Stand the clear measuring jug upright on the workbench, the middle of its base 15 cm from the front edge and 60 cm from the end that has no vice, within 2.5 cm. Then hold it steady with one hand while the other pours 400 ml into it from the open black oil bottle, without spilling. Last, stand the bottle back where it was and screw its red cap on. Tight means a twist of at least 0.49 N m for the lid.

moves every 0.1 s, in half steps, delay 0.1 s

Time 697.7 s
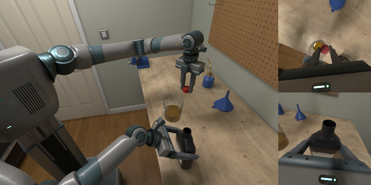C538 R543648341584553513515500401113e416617283 L550620400500600500571500430038e494577460

L467468369500452500500e545464427
L467478365500454500500e543470421
L465488363500456500500e542476415
L465496363498458500500e538484412
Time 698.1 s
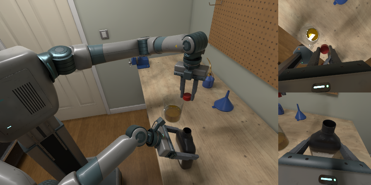C538 R543648341584553513515500401113e416617283 L545616378500600501588500452038e502571447

L465500363498458500500e537490404
L467502363498458500500e533494400
L467502365498458500500e531488394
L468502374498462500500e525490399
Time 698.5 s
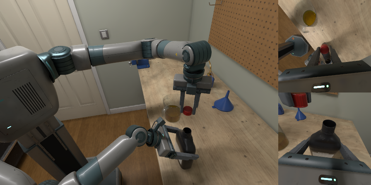C538 R543648341584553513515500401113e416617283 L540616355500600500597500475038e507569431

L473502398500468500500e518492415
L479500426500478500500
L489498459
L493498483498494500500
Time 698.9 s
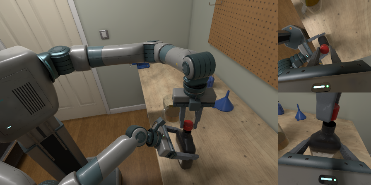C538 R543648341584553513516500401113e416617284 L536617341500600501599500489038e509568419

hold
hold
L496498500
hold
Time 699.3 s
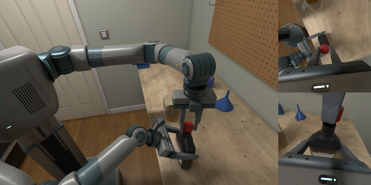C538 R543648341584553513515500401113e416617283 L536617340500600500600500491038e509568419

hold
L496502498512500499500e504486474
L496506498522500497500e507472452
L496510494530500496500e508460434
